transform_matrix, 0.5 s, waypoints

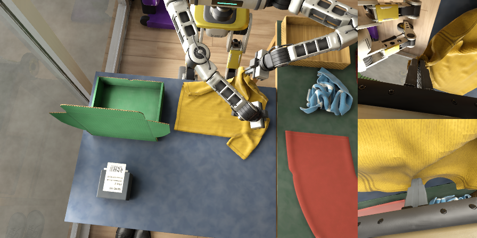R 457 232 17, -16 54 -83, -98 -16 8, 0. L 280 135 124, -17 -34 -92, 99 -6 -16, 4. Base. Camera 863 -106 1220, -29 -3 -96, -10 100 0
right matrix: 0.087 -0.984 -0.159 0.457 -0.827 -0.160 0.539 0.232 -0.556 0.084 -0.827 0.017; gripper: 0.000
left matrix: 0.003 0.985 -0.172 0.280 0.938 -0.062 -0.340 0.135 -0.346 -0.160 -0.925 0.124; gripper: 0.004
base: 0.000 0.000 0.000

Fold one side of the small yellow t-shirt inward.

right matrix: 0.087 -0.984 -0.157 0.457 -0.829 -0.159 0.536 0.232 -0.552 0.083 -0.829 0.014
left matrix: 0.003 0.985 -0.173 0.282 0.938 -0.062 -0.341 0.135 -0.346 -0.161 -0.924 0.123; gripper: 0.001
